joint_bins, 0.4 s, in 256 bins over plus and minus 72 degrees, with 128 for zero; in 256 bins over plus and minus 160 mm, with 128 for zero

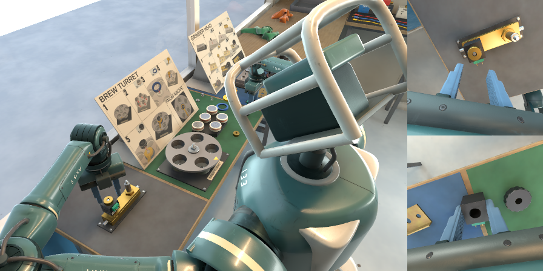R joints 76 74 -83 62 -91 83 -16, 441 -599 30, 0 0 -100, -9 100 0, 36. L joints 102 42 -98 102 -82 88 -145, 461 173 136, 1 0 -100, -41 -91 -1, 40. Torso joints 355. Base. Camera -30 390 761, 46 -60 -66, -79 -61 0

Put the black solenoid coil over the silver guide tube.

128 128 128 128 128 129 128 67 135 155 128 142 130 135 123 94 126 128 128 128
